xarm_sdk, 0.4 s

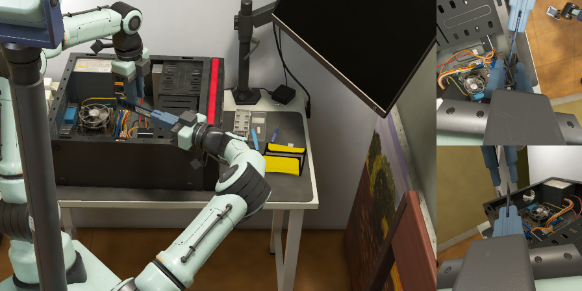R 406 254 282, -26 97 0, 97 26 0, 2. L 390 315 327, 1 -5 -100, -97 -26 0, 18. Camera -447 -811 1411, 53 52 -67, 71 -71 1
right.set_servo_cartesian([405.8, 253.6, 282.4, -59.6, -89.8, -15.6])
right.set_gripper_position(22)
left.set_servo_cartesian([390.3, 314.5, 327.0, 179.9, -3.1, -75.0])
left.set_gripper_position(165)

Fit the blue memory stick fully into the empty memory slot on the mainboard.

right.set_servo_cartesian([405.9, 253.5, 282.6, -59.3, -89.8, -15.8])
right.set_gripper_position(0)
left.set_servo_cartesian([389.3, 314.9, 313.5, 179.9, -3.0, -74.9])
